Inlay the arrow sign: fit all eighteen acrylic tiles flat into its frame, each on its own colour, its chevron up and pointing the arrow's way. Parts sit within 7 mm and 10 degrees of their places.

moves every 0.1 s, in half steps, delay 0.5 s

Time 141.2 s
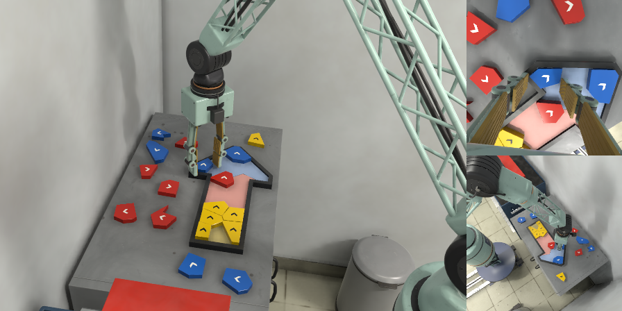C537 R493713520501600499583499556068e546538469

R379496490501416504500
R371508490501410504500
R376514491502412506500
R395522491500428508500
R422528493500448508500
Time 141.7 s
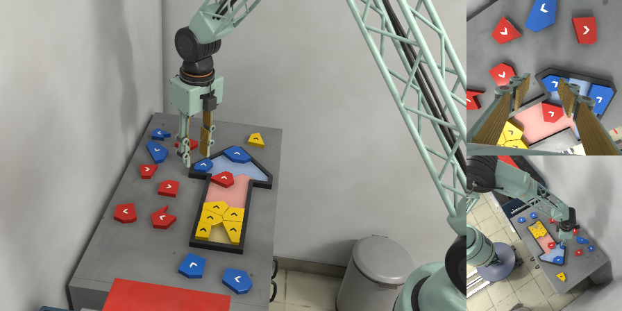C537 R483704519500600500566500576061e545535465

R457522497500470506500
R481512500500486506500
R496506501
R500502500
hold
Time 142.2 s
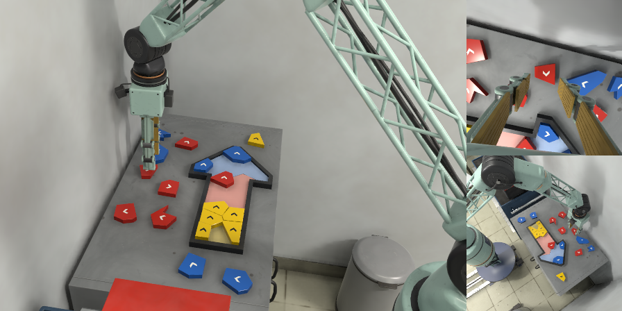C537 R453707517499600500498500600061e529547463

hold
R500504500
R500512500
R500524500
R500532500
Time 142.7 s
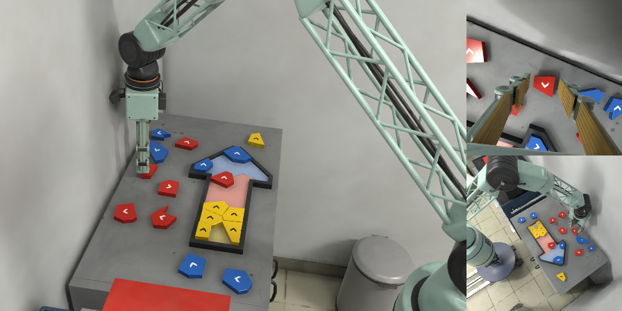C537 R449710516497600499488500599061e526551464

R498528501
R498516501
R500506500
hold
hold
